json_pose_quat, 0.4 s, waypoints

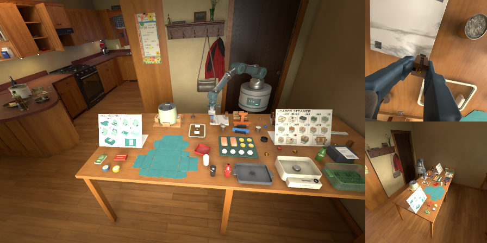R 638 -379 860, 0 1 -100, 98 20 0, 27. Base. Camera 1998 -73 1730, -76 -36 -55, -38 92 -7
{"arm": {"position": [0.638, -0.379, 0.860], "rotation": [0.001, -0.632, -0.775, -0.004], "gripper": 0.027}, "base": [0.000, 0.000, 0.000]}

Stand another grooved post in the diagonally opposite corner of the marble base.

{"arm": {"position": [0.638, -0.377, 0.860], "rotation": [0.002, -0.632, -0.775, -0.004], "gripper": 0.000}}
